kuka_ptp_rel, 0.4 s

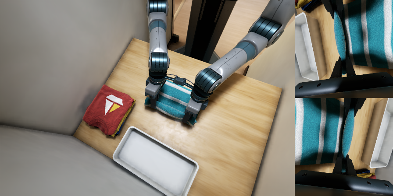R joints 9 3 -18 97 -3 -84 -63, 593 -150 57, 40 -3 -92, 91 -14 40, 12. L joints 18 0 -31 87 3 -79 -67, 618 16 58, 38 -11 -92, -91 14 -40, 14. Torso joints 920. Camera 789 -23 812, -27 -21 -94, -31 94 -12

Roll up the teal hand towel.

R: PTP_REL {A1 -6.14, A2 0.46, A3 -1.55, A4 2.02, A5 -7.05, A6 12.23, A7 2.60}
R: GRIP(7.0)
L: PTP_REL {A1 -5.99, A2 2.34, A3 -1.56, A4 3.60, A5 -5.60, A6 12.02, A7 2.50}
L: GRIP(7.4)
